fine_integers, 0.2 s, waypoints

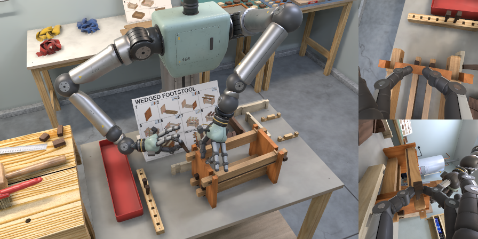R 341 -172 1005, 39 92 9, 6 -12 99, 10, tips 0 -14 144, 23 79 145, 0 13 146, -23 79 145. L 497 -117 1055, 22 -46 -86, -97 -15 -17, 17, tips 0 16 143, 23 -102 129, 0 -18 147, -23 -102 129. Base. Camera 1290 -478 1995, -72 24 -65, 34 94 -3
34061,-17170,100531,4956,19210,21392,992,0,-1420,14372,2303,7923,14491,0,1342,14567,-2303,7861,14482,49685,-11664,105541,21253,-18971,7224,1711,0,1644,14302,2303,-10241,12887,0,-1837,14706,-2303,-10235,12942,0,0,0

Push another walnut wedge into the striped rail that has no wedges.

34233,-17200,100499,4972,19202,21404,0,0,1371,12745,2303,7902,14502,0,-2813,11725,-2303,7833,14495,49936,-11483,104689,21344,-19042,7199,2208,0,2112,14565,2303,-10246,12881,0,-1920,14715,-2303,-10252,12969,16,-2,-1
